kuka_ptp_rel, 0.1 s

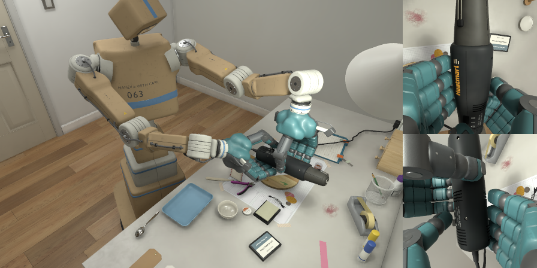R joints 65 -10 53 58 -66 114, 685 270 996, 18 92 -35, 12 -37 -92, 57, tips 0 -44 181, 43 39 184, 14 39 184, -14 39 184, -43 39 184. L joints 81 29 37 28 -109 111, 751 301 1013, 13 -10 -99, 32 -94 14, 57, tips 0 45 180, 43 -37 183, 14 -38 183, -14 -38 183, -43 -37 183. Torso joints 418. Camera 1215 -252 1605, -72 36 -59, 44 90 0

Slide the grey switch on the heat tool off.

R: PTP_REL {A1 0.16, A2 0.04, A3 -0.30, A4 0.13, A5 0.11, A6 -0.12}
R: GRIP(60.6)
R: SET_thumb({thumb_x 0.0, thumb_y -1.2, thumb_z 0.2})
L: PTP_REL {A1 0.03, A2 0.00, A3 -0.05, A4 -0.01, A5 0.02, A6 -0.01}
L: GRIP(42.1)
